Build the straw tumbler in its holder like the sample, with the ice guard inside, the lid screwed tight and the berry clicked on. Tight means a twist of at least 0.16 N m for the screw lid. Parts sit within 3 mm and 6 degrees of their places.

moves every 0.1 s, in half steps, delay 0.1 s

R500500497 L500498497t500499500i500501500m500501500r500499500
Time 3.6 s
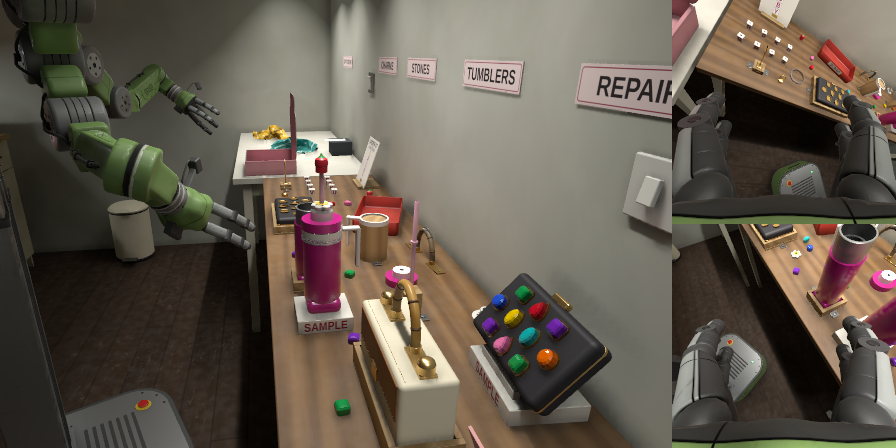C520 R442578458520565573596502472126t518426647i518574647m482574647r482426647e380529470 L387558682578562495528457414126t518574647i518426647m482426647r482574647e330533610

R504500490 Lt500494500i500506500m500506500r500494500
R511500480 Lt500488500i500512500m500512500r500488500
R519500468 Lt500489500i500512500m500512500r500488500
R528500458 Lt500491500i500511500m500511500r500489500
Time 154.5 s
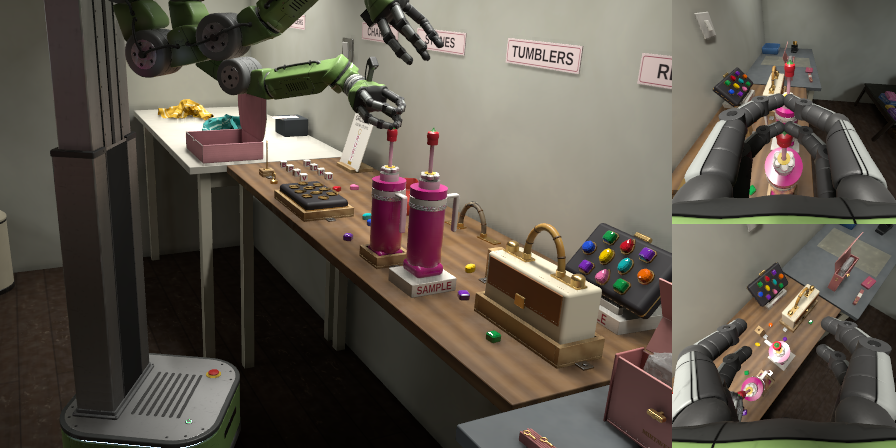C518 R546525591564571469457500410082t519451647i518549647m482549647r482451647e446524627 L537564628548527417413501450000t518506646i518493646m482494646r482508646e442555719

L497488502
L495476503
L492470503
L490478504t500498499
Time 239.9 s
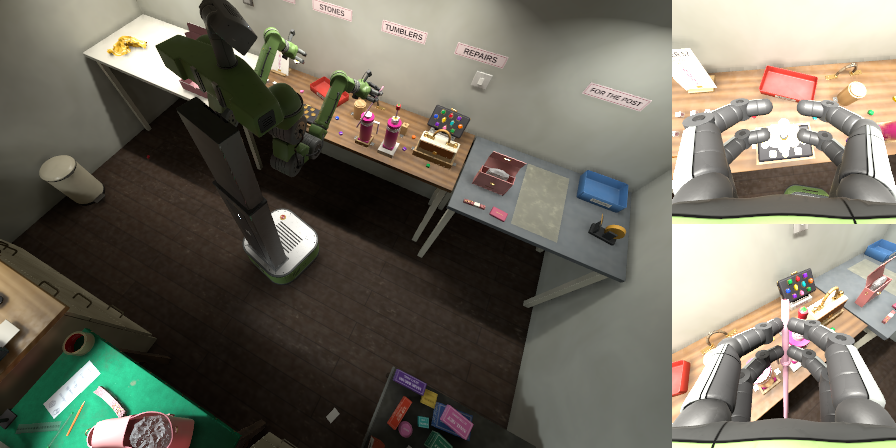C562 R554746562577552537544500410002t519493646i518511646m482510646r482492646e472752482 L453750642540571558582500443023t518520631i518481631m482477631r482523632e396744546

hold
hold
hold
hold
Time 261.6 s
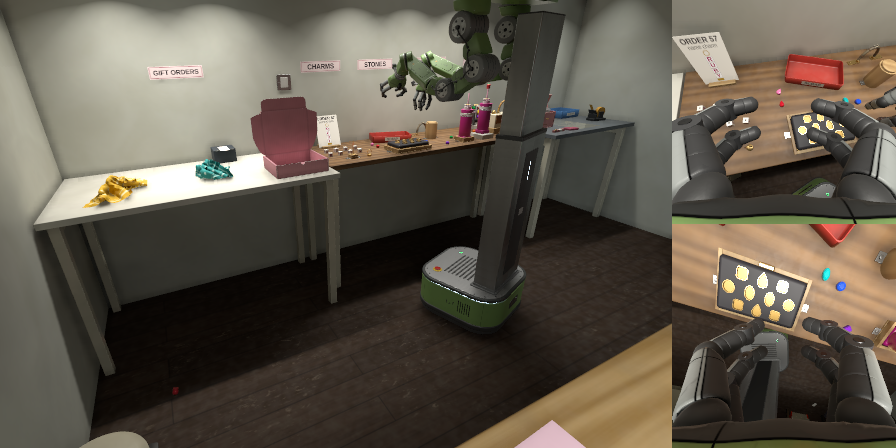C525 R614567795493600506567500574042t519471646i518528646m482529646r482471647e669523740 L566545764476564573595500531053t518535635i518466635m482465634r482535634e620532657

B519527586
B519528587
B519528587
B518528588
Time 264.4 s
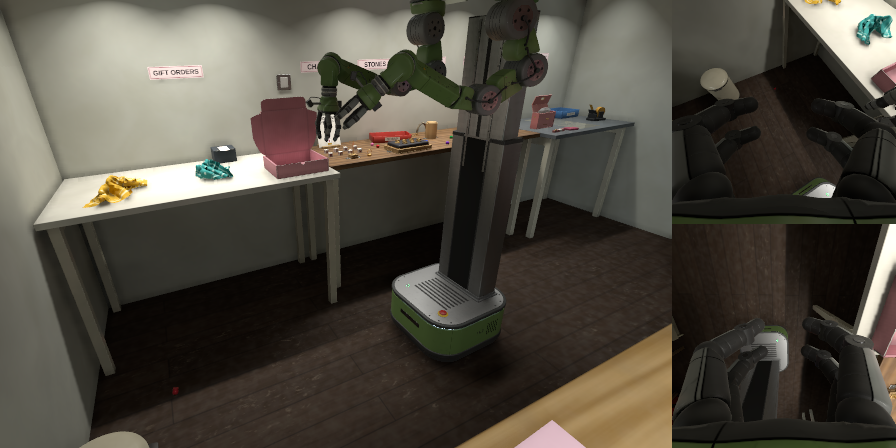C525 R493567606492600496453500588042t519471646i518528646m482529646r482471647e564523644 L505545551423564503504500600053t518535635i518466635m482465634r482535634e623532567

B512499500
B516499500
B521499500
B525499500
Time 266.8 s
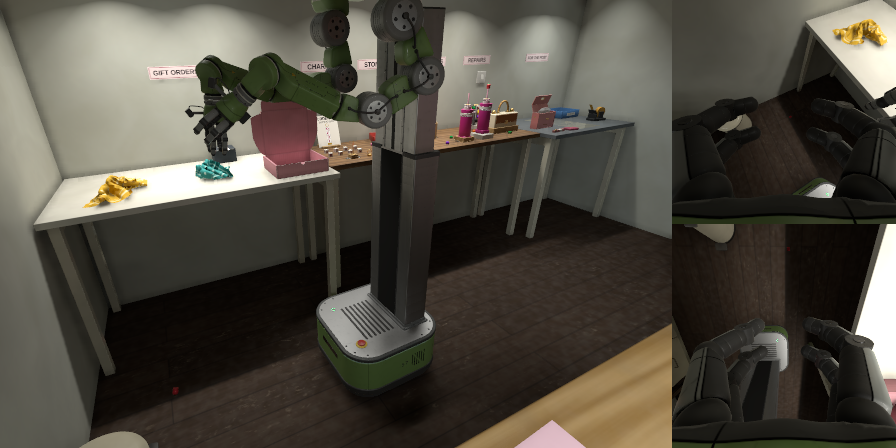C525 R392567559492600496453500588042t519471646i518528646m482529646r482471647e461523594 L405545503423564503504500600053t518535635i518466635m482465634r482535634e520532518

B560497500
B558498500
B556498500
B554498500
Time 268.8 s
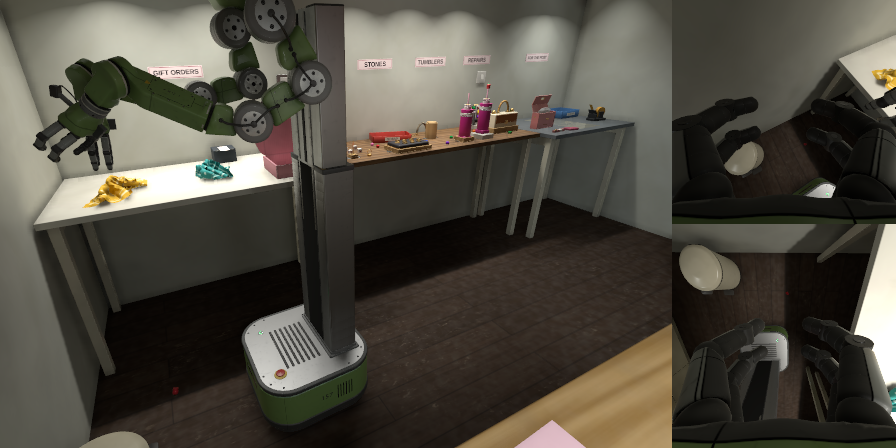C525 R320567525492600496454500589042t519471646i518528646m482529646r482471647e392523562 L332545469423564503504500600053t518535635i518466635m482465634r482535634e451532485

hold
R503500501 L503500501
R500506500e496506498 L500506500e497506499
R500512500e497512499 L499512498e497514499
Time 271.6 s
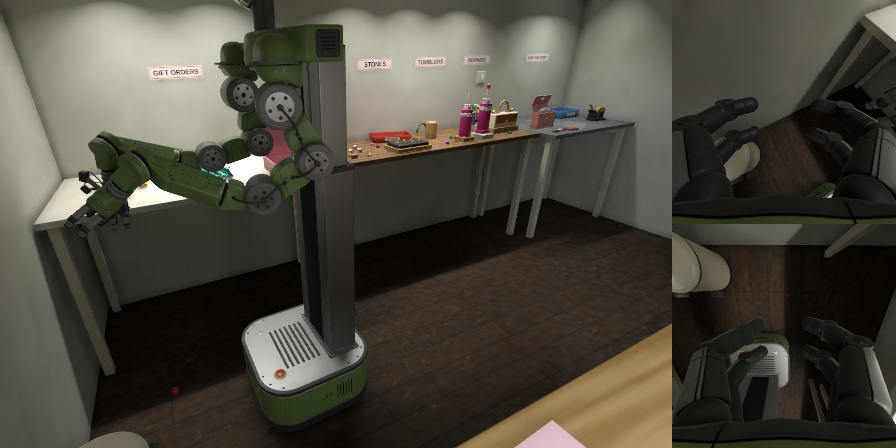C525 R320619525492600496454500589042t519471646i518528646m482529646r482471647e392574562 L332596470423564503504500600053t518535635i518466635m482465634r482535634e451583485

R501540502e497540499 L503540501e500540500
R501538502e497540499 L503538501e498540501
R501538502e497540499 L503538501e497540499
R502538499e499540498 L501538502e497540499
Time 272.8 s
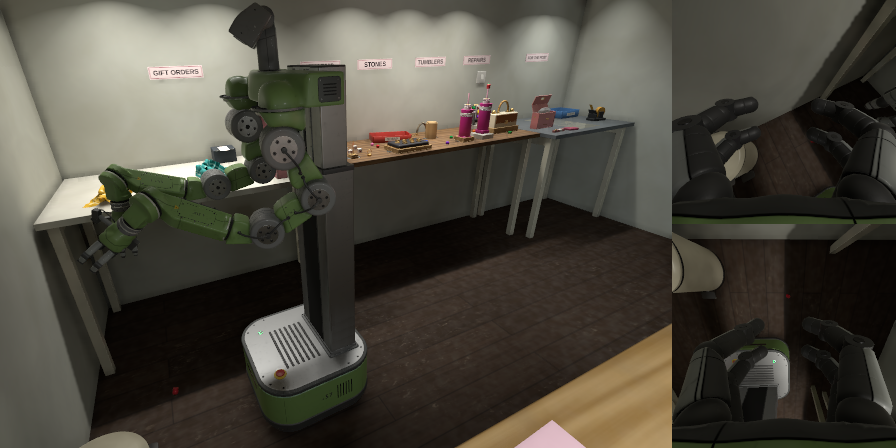C525 R320645525492600496454500589042t519471646i518528646m482529646r482471647e392599562 L332622470423564503504500600053t518535635i518466635m482465634r482535634e451608485

R503538501e500538500 L502538499e499538498
R502536499e499538498 L500536500e497536499
R500536500e497538499 L500534500e497536499
R500536500e497536499 L503536501e500538500
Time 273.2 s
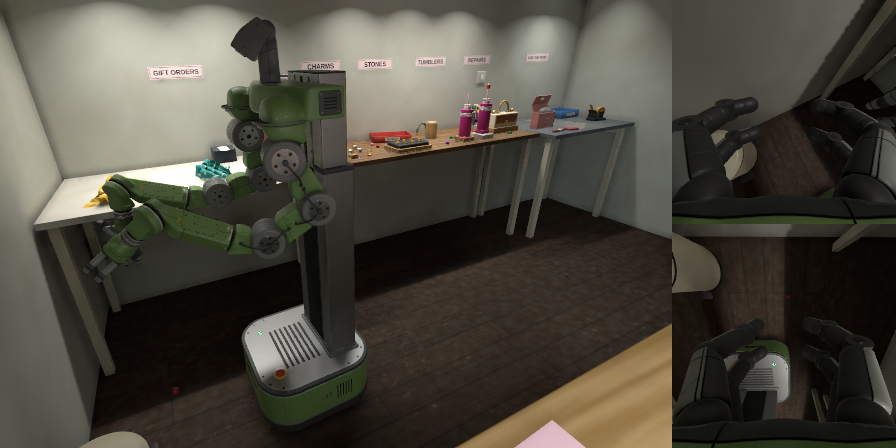C525 R320654525492600496454500589042t519471646i518528646m482529646r482471647e392609562 L332631470423564503504500600053t518535635i518466635m482465634r482535634e451618485

R503536501e500536500 L503536501e500538500
R503532501e500536500 L503534501e499536498
R501532502e499536498 L501530502e497534499
R501530502e497534499 L500528500e497534499
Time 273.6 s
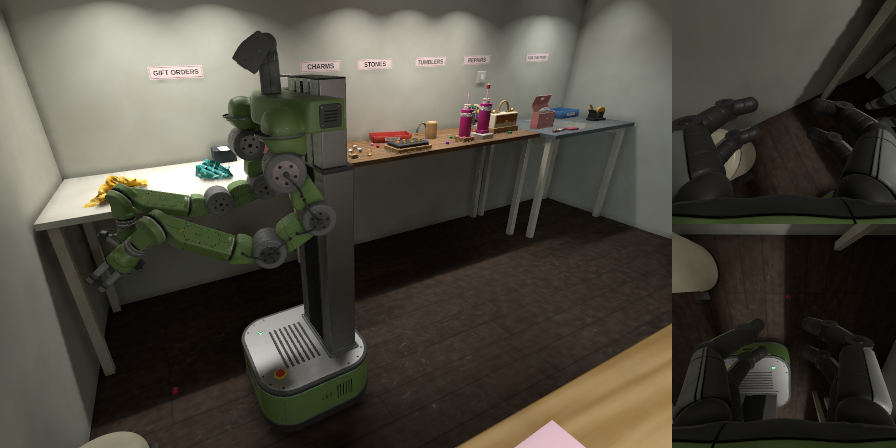C525 R320660525492600496454500589042t519471646i518528646m482529646r482471647e392615562 L332638470423564503504500600053t518535635i518466635m482465634r482535634e451624485

R502522499e497528499 L500524500e495532499
R502514499e497520499 L503516501e496524498
R503508501e497512499 L503508501e497512499
Le499504498
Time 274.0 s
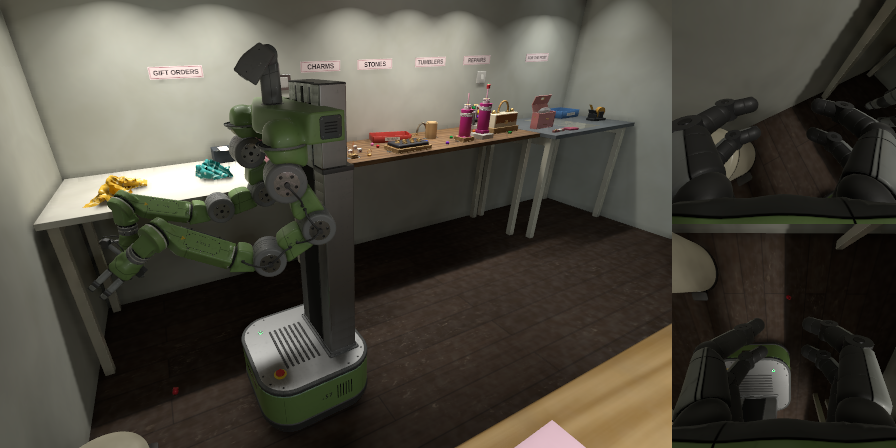C525 R320665525492600496454500589042t519471646i518528646m482529646r482471647e392621562 L332643470424564503504500600053t518535635i518466635m482465634r482535634e450631485

hold
hold
R500500500
R500502500 L502502499
R501508502e497508499 L503508501e497506499
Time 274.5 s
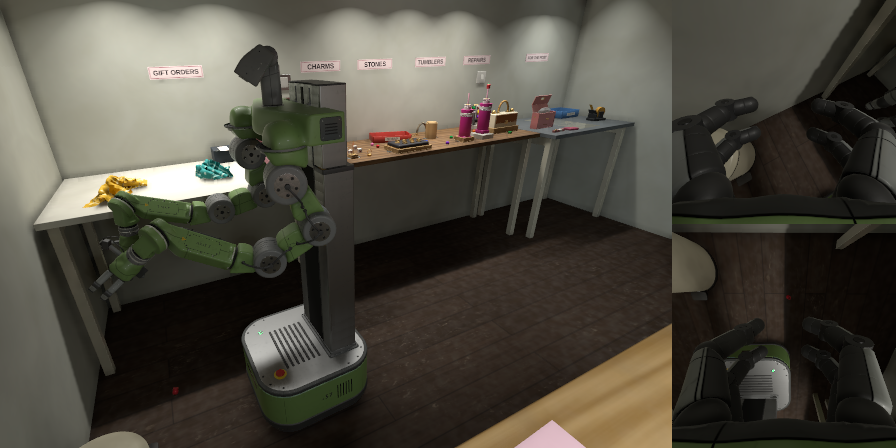C525 R320666525492600496454500589042t519471646i518528646m482529646r482471647e392622562 L332643470423564503504500600053t518535635i518466635m482465634r482535634e450631485

R501514502e497516499 L501514502e497514499
R503522501e497522499 L501520502e497522499
R502526499e500526500 L500526500e497528499
R502534499e500532500 L502534499e500530500
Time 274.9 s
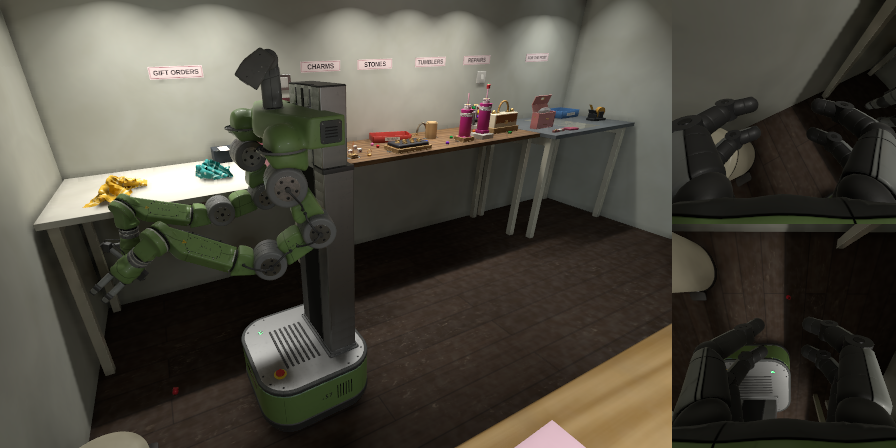C525 R320670525492600496454500589042t519471646i518528646m482529646r482471647e392626562 L332647470424564503504500600053t518535635i518466635m482465634r482535634e450636485

R500540500e500536500 L502540499e503532501
R501538502e500536500 L503538501e503534501
R503534501e500534500 L503534501e500534500
R502532499e500532500 L501532502e500534500
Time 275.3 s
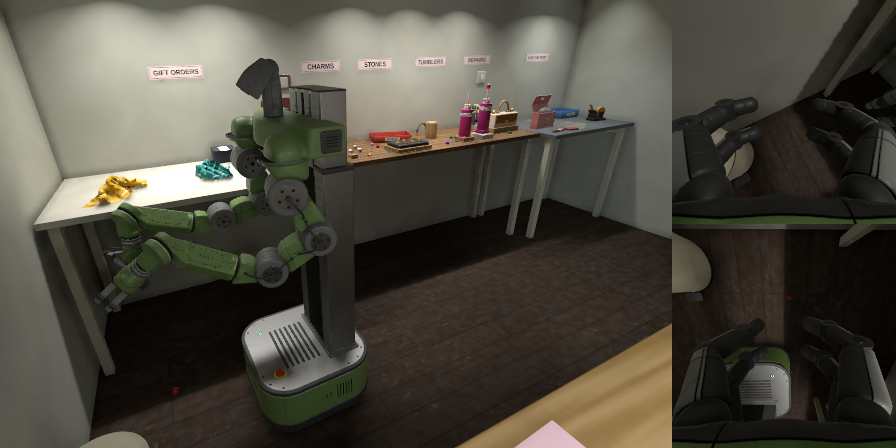C525 R320677525492600496454500589042t519471646i518528646m482529646r482471647e392632562 L332655469423564503504500600053t518535635i518466635m482465634r482535634e451641485

R502530499e499532498 L501530502e497532499
R500532500e499534498 L500532500e499532498
R501532502e500534500 L502532499e500532500
R501530502e500532500 L503530501e500532500
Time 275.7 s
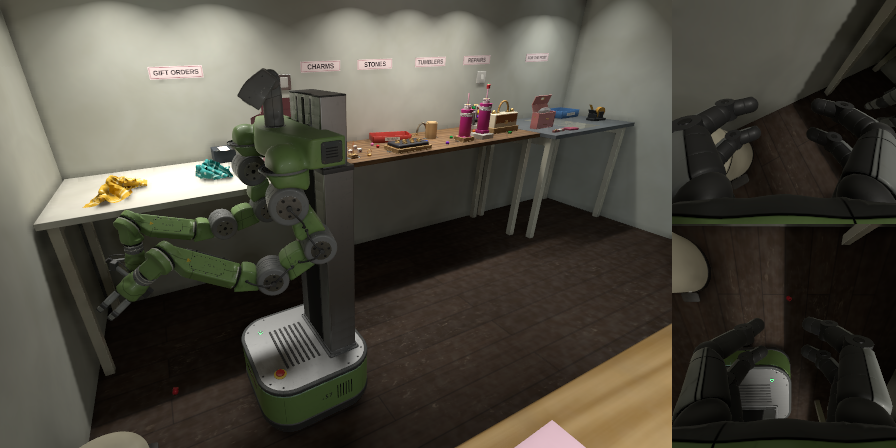C525 R320684525492600496454500589042t519471646i518528646m482529646r482471647e392639562 L332661470423564503504500600053t518535635i518466635m482465634r482535634e451648485

R503528501e499530498 L501528502e497532499
R502530499e499532498 L500532500e497532499
R500532500e499532498 L502530499e499532498
R500530500e497532499 L503528501e500532500
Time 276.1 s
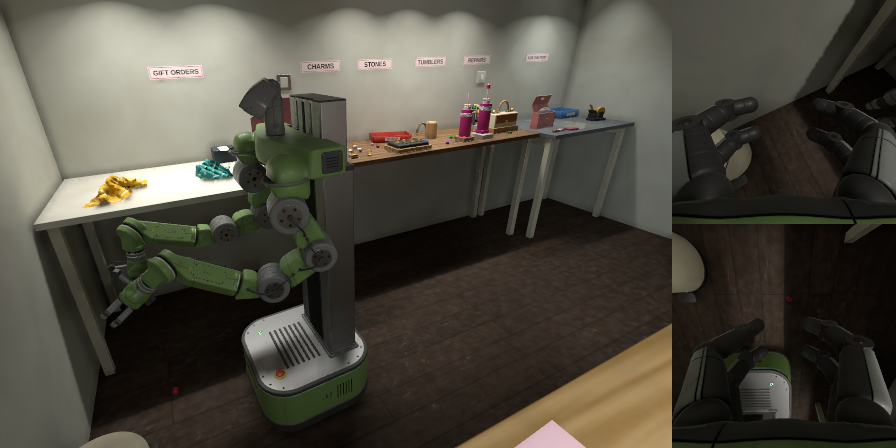C525 R320692525492600496454500589042t519471646i518528646m482529646r482471647e392647562 L332669469423564503504500600053t518535635i518466635m482465634r482535634e451656485

R501530502e500532500 L501530502e500532500
R503530501e500532500 L500532500e500532500
R503530501e500532500 L502530499e500532500
R500530500e499532498 L503530501e500532500
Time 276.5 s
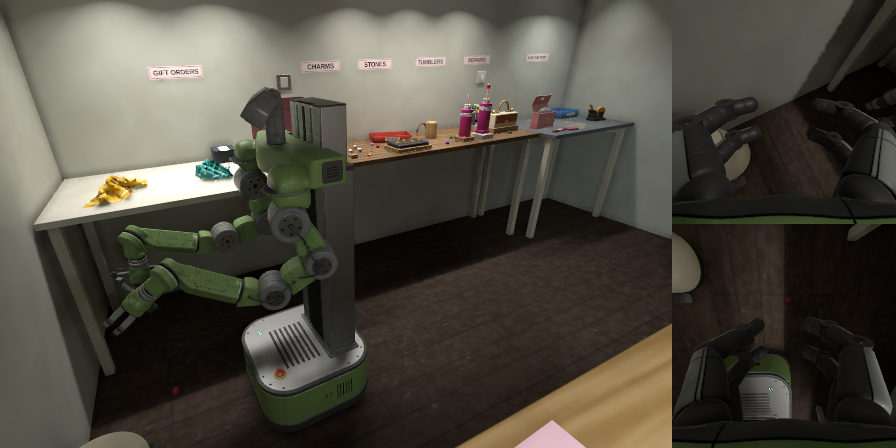C525 R320698525492600496454500589042t519471646i518528646m482529646r482471647e392653562 L332675470423564503504500600053t518535635i518466635m482465634r482535634e451661485

R500530500e497532499 L501530502e500532500
R500530500e499530498 L500530500e497532499
R503530501e500530500 L500530500e497532499
R503530501e500532500 L503530501e500530500
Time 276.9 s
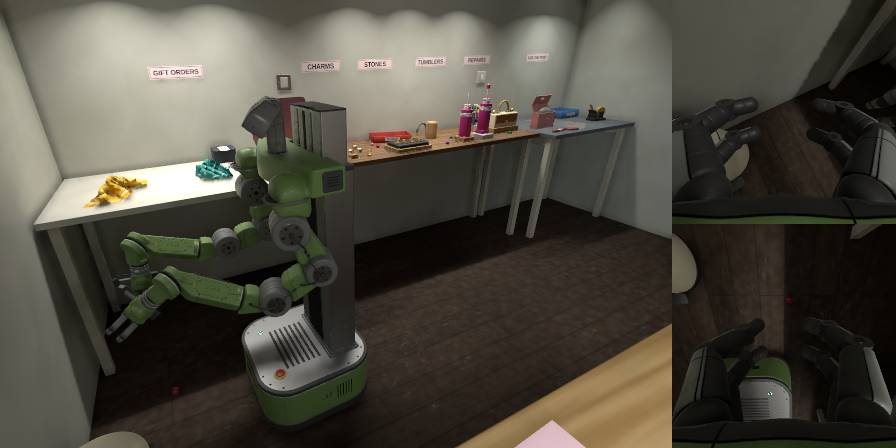C525 R320704525492600496454500589042t519471646i518528646m482529646r482471647e392659562 L332682470423564503504500600053t518535635i518466635m482465634r482535634e451668485

R500530500e500532500 L503530501e500530500
R500528500e497530499 L500528500e499530498
R500528500e499530498 L500528500e497530499
R500530500e500530500 L503530501e500530500
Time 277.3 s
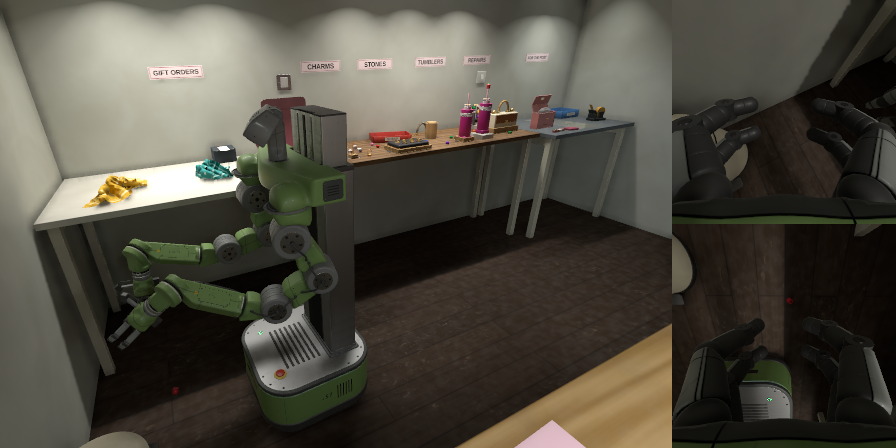C525 R320711525492600496454500589042t519471646i518528646m482529646r482471647e392666562 L332688470423564503504500600053t518535635i518466635m482465634r482535634e451675485

R503528501e500530500 L503528501e500530500
R503528501e500530500 L500528500e497530499
R500528500e500530500 L500528500e497530499
R500532500e500530500 L500530500e497532499
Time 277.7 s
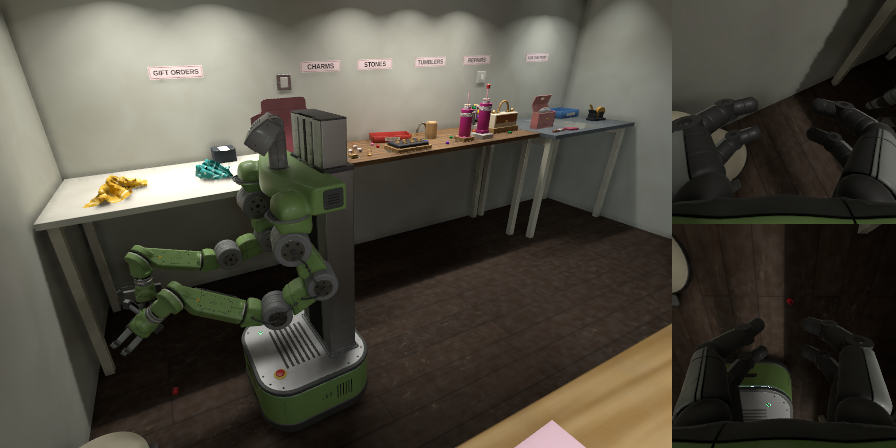C525 R320718525492600496454500589042t519471646i518528646m482529646r482471647e392674562 L332695470423564503504500600053t518535635i518466635m482465634r482535634e451683485

R501532502e500532500 L503530501e500530500
R503528501e500530500 L503528501e500530500
R500526500e499530498 L502528499e500528500
R500526500e497530499 L500526500e497528499
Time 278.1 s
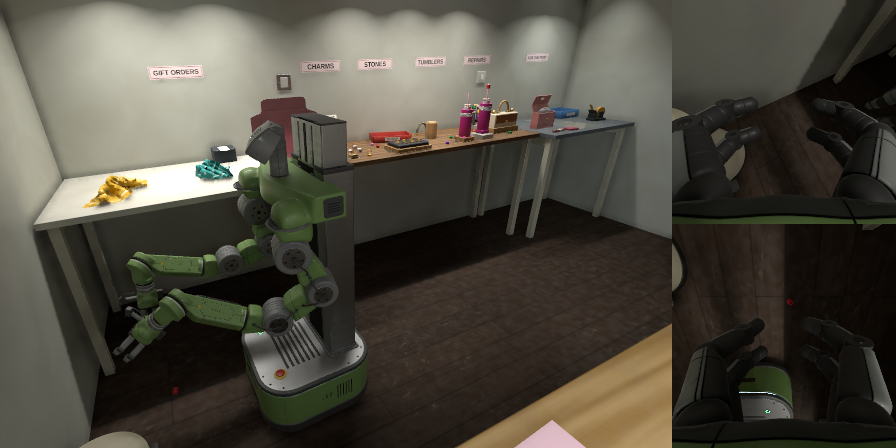C525 R320724525492600496454500589042t519471646i518528646m482529646r482471647e392679562 L333701470423564503504500600053t518535635i518466635m482465634r482535634e451688485

R500526500e499528498 L500528500e497530499
R503528501e500528500 L501528502e497530499
R503530501e500530500 L503530501e500530500
R500530500e500530500 L503530501e500530500
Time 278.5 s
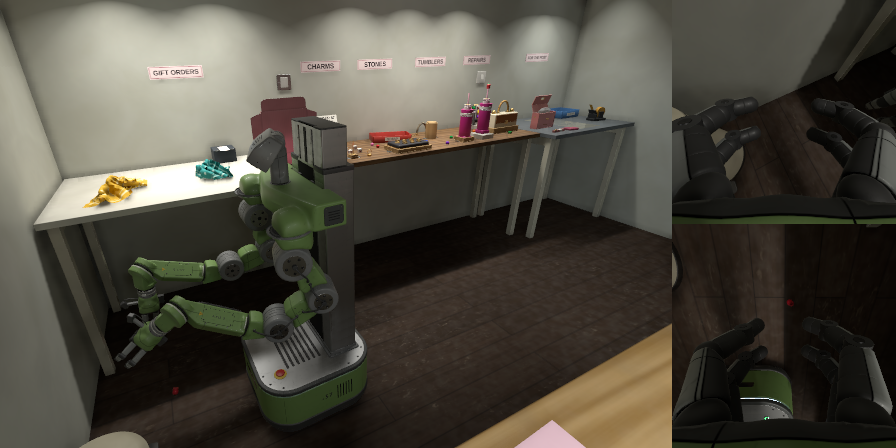C525 R320731525492600496454500589042t519471646i518528646m482529646r482471647e392686562 L332708470423564503504500600053t518535635i518466635m482465634r482535634e451696485

R500528500e499530498 L500528500e497530499
R500528500e499530498 L500528500e497530499
R500528500e500530500 L500528500e497530499
R502528499e497530499 L500528500e499528498
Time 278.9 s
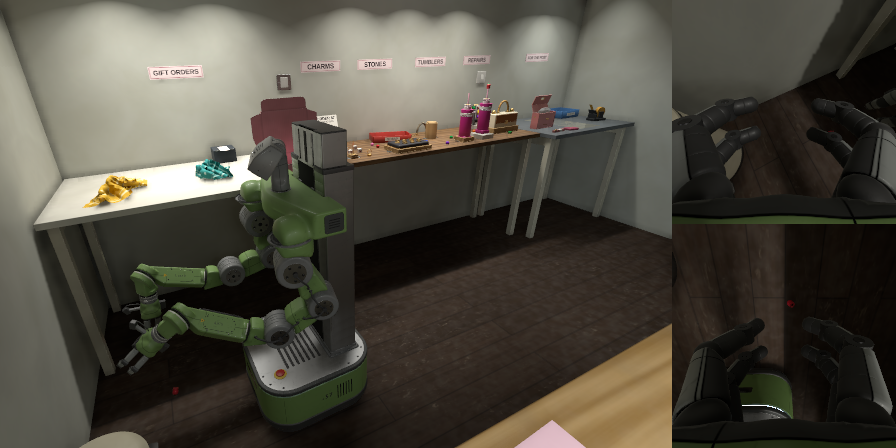C525 R320736525492600496454500589042t519471646i518528646m482529646r482471647e392691562 L332714470423564503504500600053t518535635i518466635m482465634r482535634e450700485

R503526501e500530500 L503528501e500528500
R501526502e497530499 L503526501e500528500
R500528500e500530500 L500528500e497530499
R500530500e500530500 L500530500e497530499
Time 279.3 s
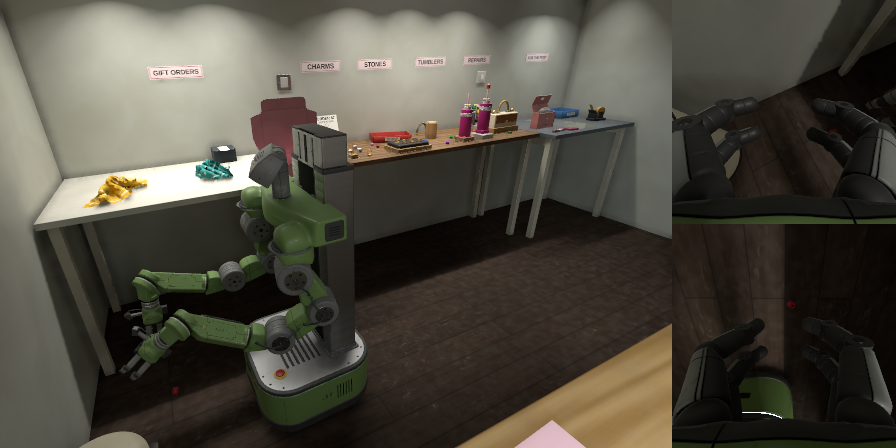C525 R320743525492600496454500589042t519471646i518528646m482529646r482471647e392699562 L333721470423564503504500600053t518535635i518466635m482465634r482535634e450708485

R502528499e497530499 L500528500e500530500
R500528500e497530499 L503526501e500530500
R500530500e497530499 L503530501e500530500
R501530502e500530500 L500530500e500530500
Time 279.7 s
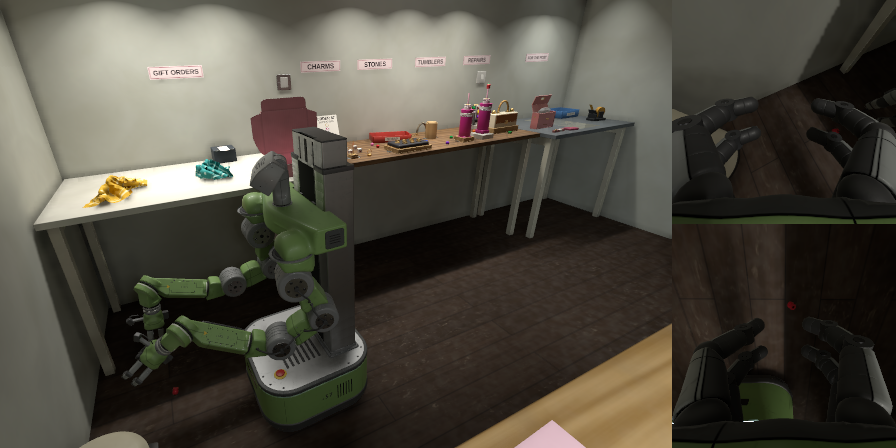C525 R320749525492600496454500589042t519471646i518528646m482529646r482471647e392704562 L332726470423564503504500600053t518535635i518466635m482465634r482535634e450713485

R503526501e500528500 L500528500e497528499
R502526499e500528500 L500526500e497528499
R500526500e497528499 L501526502e499528498
R500528500e497528499 L500528500e500528500
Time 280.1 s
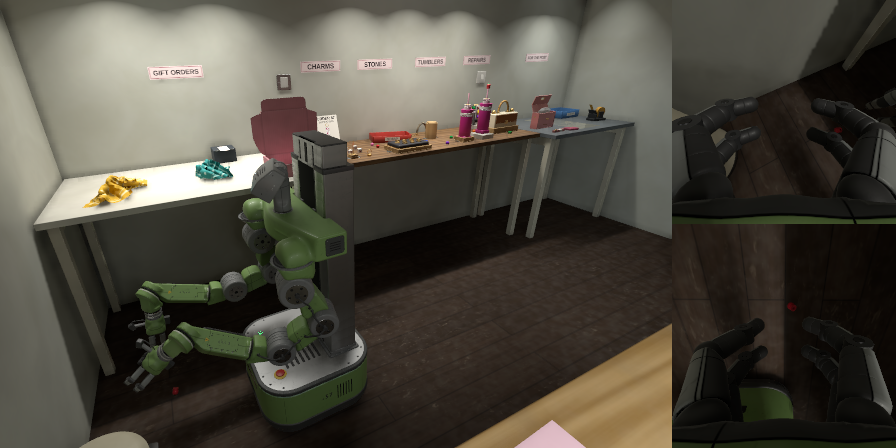C525 R320756525492600496454500589042t519471646i518528646m482529646r482471647e392711562 L332733470423564503504500600053t518535635i518466635m482465634r482535634e450721485

R500526500e497528499 L502526499e500528500
R502526499e500528500 L502526499e499528498
R501526502e500528500 L501526502e497528499
R501522502e498526501 L501522502e497526499
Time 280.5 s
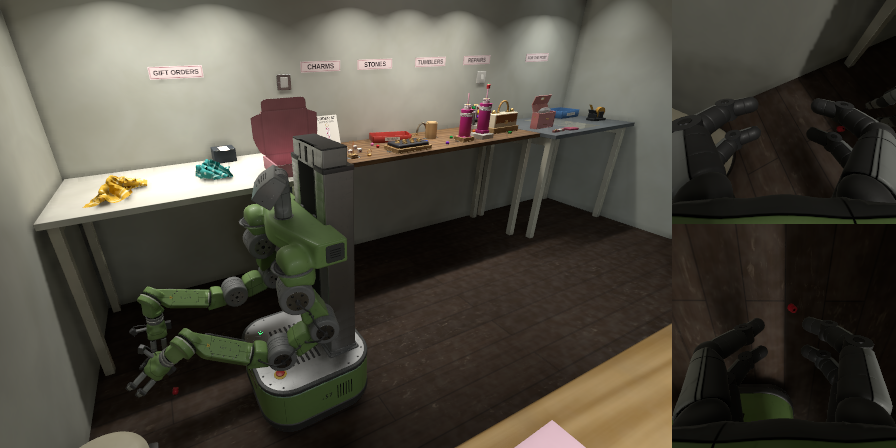C525 R320761525492600496454500589042t519471646i518528646m482529646r482471647e392716562 L333738469423564503504500600053t518535635i518466635m482465634r482535634e450725485

R500516500e497522499 L500516500e497524499
R500508500e497514499 L500508500e496516498
Le500506500
hold
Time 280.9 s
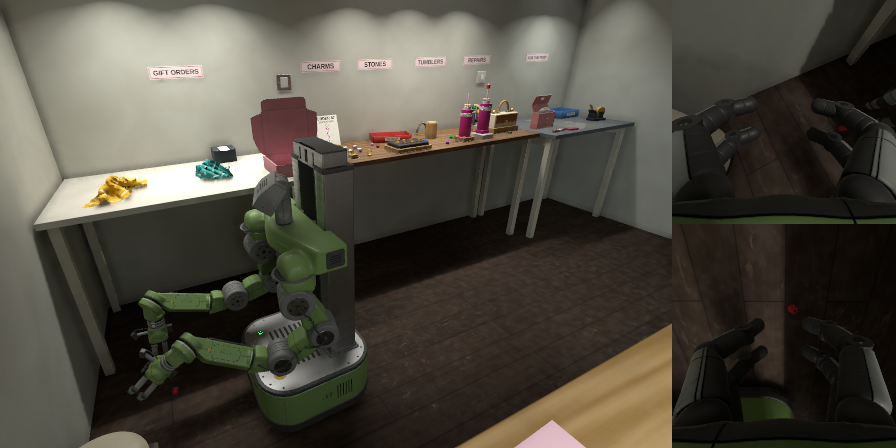C525 R320765525492600496454500589042t519471646i518528646m482529646r482471647e392720562 L332742470423564503504500600053t518535635i518466635m482465634r482535634e450730485

Re499500498 Le500500500
Re497502499 Le499502498
hold
R500506500500496500500t500501500i500498500m500499500r500502500
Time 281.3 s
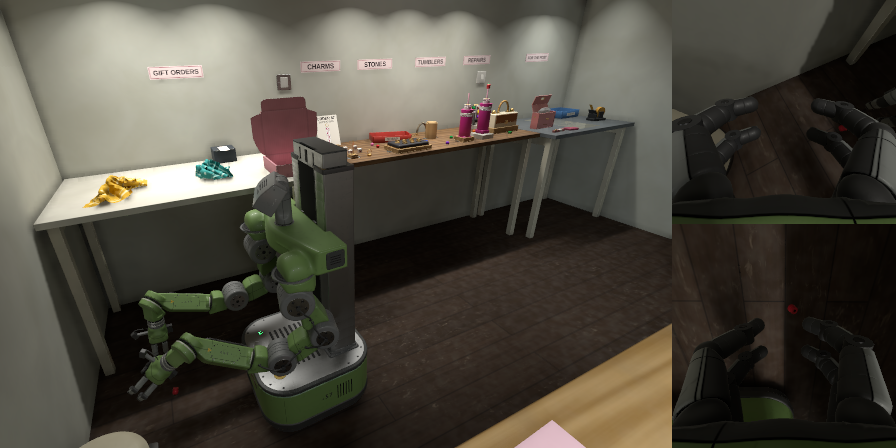C525 R320765525492600496454500589042t519471646i518528646m482529646r482471647e392721562 L332742470423564503504500600053t518535635i518466635m482465634r482535634e450730485

R498528501502488499500t500505499i500493499m500493499r500508498
R497552502502478499500t500501500i500499500m500499500r500502500
R497572502503470498500i500501500r500499500
R495582503503464498500m500503501
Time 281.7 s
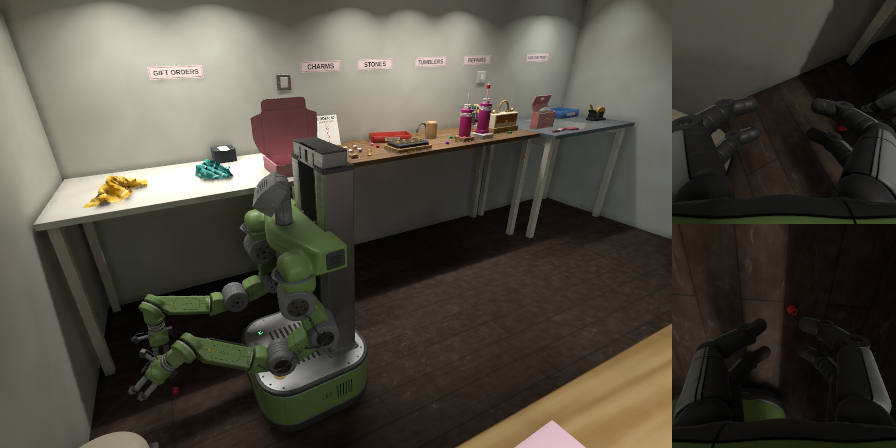C525 R320771525494600496446500584035t519474646i518525646m482525646r482476646e391723562 L332742470423564503504500600053t518535635i518466635m482465634r482535634e450730485

R493588504503462498500
R493588504503462498500
R495588503502460499500
R495588503502462499500
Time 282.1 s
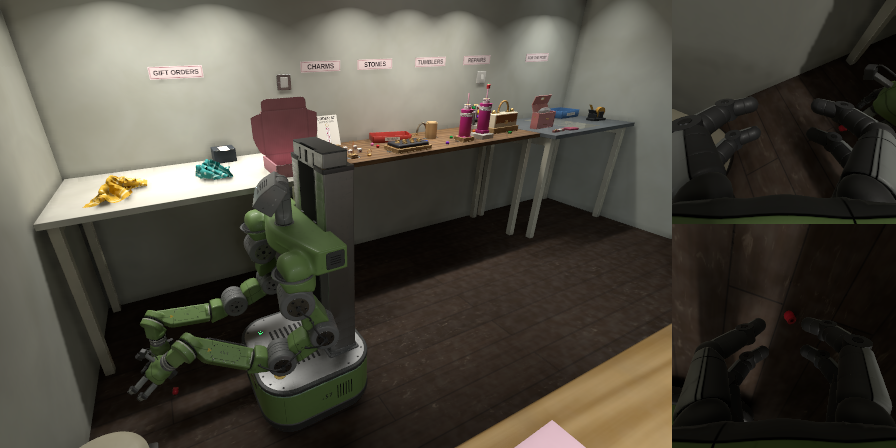C525 R319789526497600498426499567039t519473646i518527646m482528647r482473646e389728561 L332742470423564503504500600053t518535635i518466635m482465634r482535634e450730485

R493588504503462498500
R495578503503466498500
R497556502502474499500
R498536501500482500500
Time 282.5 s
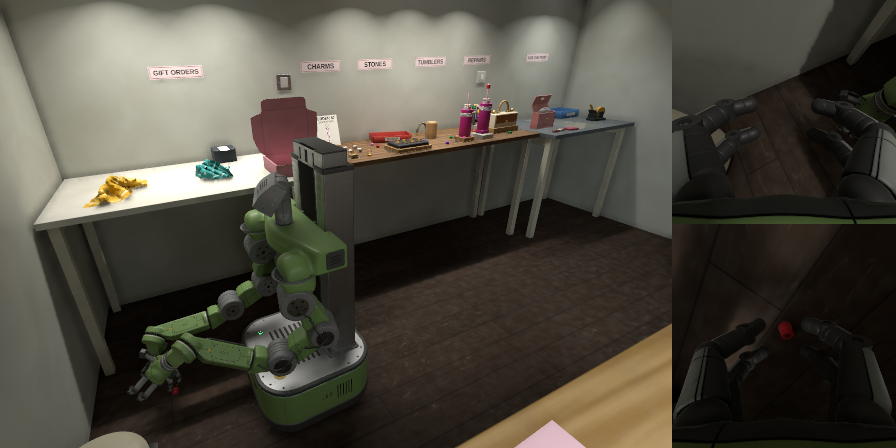C525 R317807527500600500410500544039t519473646i518527646m482528647r482473646e386731560 L332742470423564503504500600053t518535635i518466635m482465634r482535634e450730485

R498520501498490501500
R498512501500494500500
R497504499
R500502500
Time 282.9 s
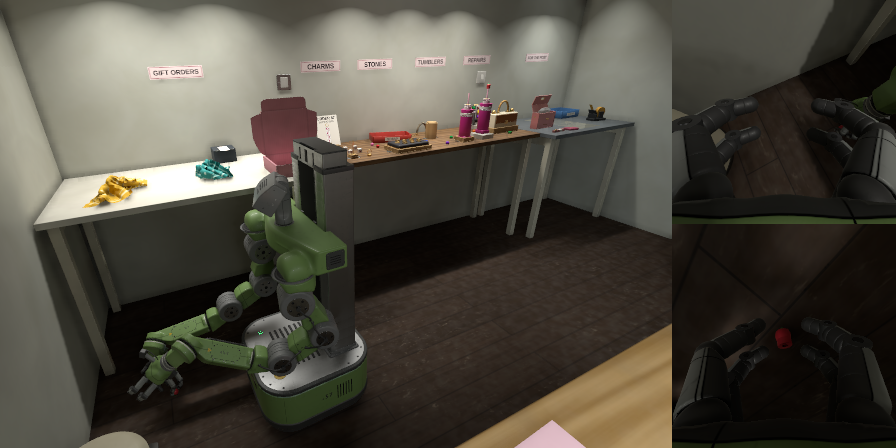C525 R317813527501600500406501535039t519473646i518527646m482528647r482473646e384732559 L332742470423564503504500600053t518535635i518466635m482465634r482535634e450730485

hold
hold
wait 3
R499498498
hold
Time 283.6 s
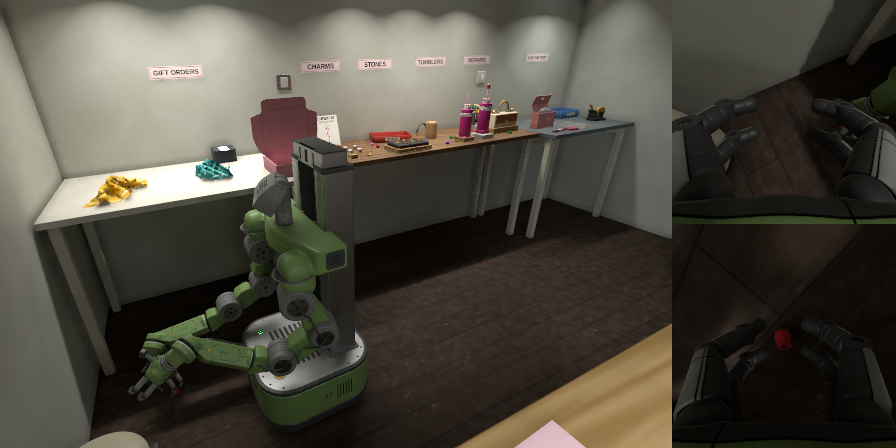C525 R317814527501600500406500535039t519473646i518527646m482528647r482473646e384732559 L332742470423564503504500600053t518535635i518466635m482465634r482535634e450730485

R499498498
hold
hold
R502514499499500503500
R502526496
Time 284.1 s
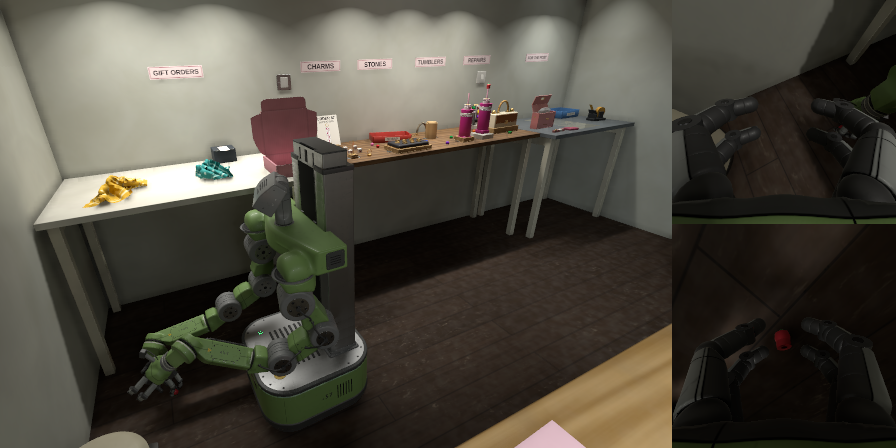C525 R317814527500600500406500535039t519473646i518527646m482528647r482473646e384733559 L332742470423564503504500600053t518535635i518466635m482465634r482535634e450730485

R502530496
R501526497
R502520499
R500516500
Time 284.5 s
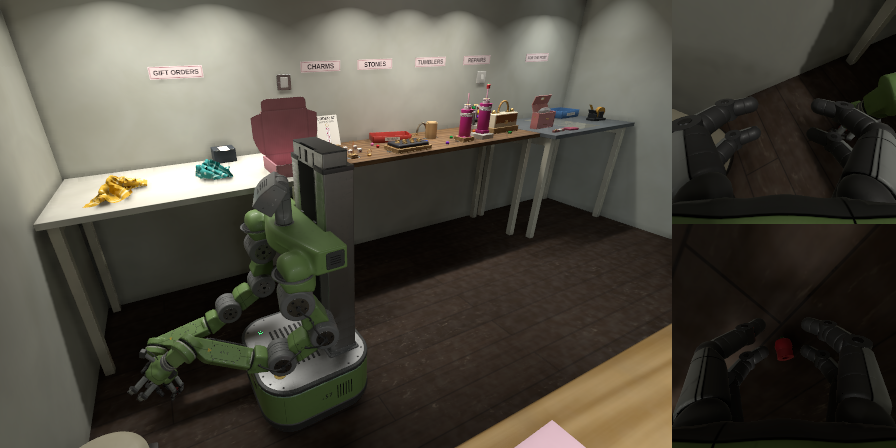C525 R317820526500600500406500535039t519473646i518527646m482528647r482473646e383734558 L332742470423564503504500600053t518535635i518466635m482465634r482535634e450730485

R500510500
R500506500
hold
hold
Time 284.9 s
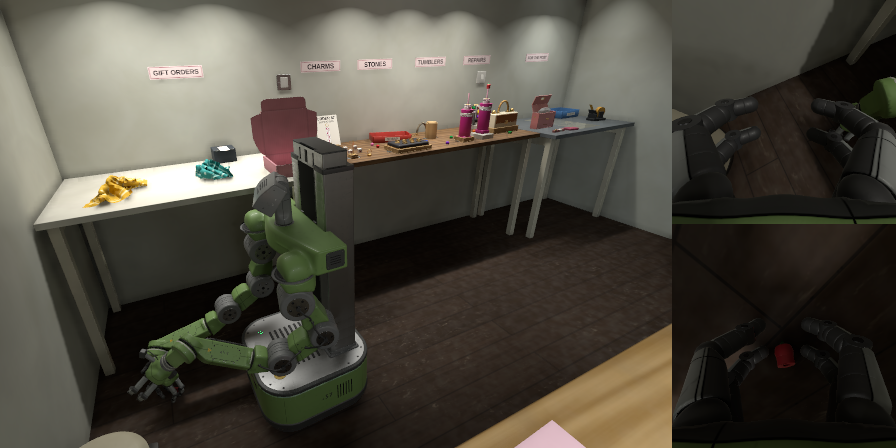C525 R317822526500600500406500535039t519473646i518527646m482528647r482473646e383734558 L332742470423564503504500600053t518535635i518466635m482465634r482535634e450730485

hold
Rt500505500i500495500m500494500r500505500
Rt500510500i500491500m500490500r500510500
Rt500508498i500488497m500488497r500512497
Rt500501500i500500501m500499500r500501500
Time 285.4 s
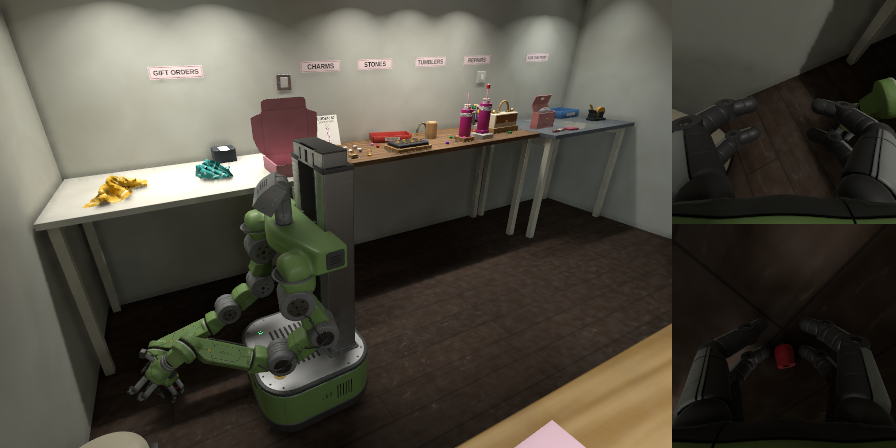C525 R317822526499600500406500535027t519479646i518522646m482522647r482479646e383734558 L332742470423564503504500600053t518535635i518466635m482465634r482535634e450730485

Rt500502501i500498501m500498501r500502501
Rt500510497i500487496m500485495r500514495
Rt500523489i500468484m500467483r500533484
Rt500527485i500463477m500460475r500539476
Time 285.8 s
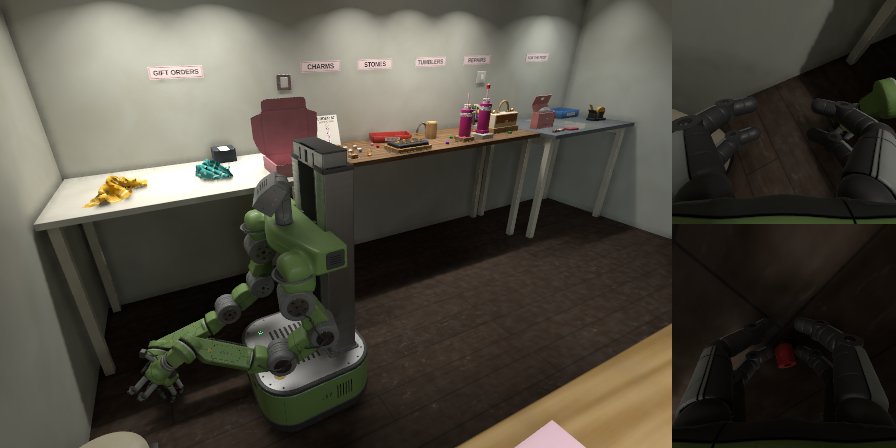C525 R317822526499600500406500535018t519483646i518517646m482518646r482482646e383734558 L332742470423564503504500600053t518535635i518466635m482465634r482535634e450730485

Rt500491504i500512505m500501501r500499501
Rt500489505i500515507m500502502r500499502
Rt500489505
hold
